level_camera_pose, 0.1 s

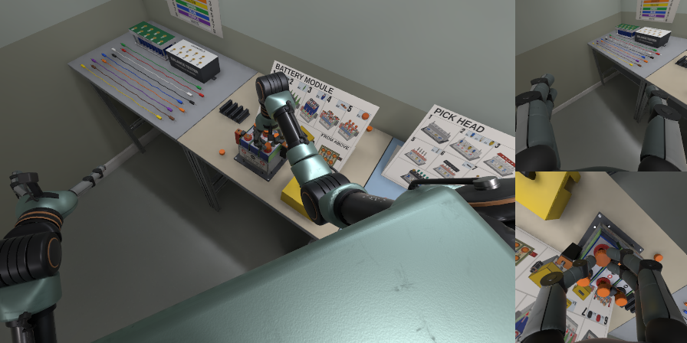R 39 637 497, 0 100 0, -100 0 -4, 14, tips 0 -16 145, 12 16 146, -12 16 146. L -445 452 262, -40 37 84, 91 25 32, 126, tips 0 75 145, 12 -74 147, -12 -74 147. Base. Camera 801, 0 86 51, 100 0 0
R510659374500600500400500496014t500500500i500500500m500500500 L389613315460537584591525532126t500500500i500500500m500500500 B500500500

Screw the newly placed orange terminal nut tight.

R510659374500600499411501545000t500510496i500493498m500494497 L389613316
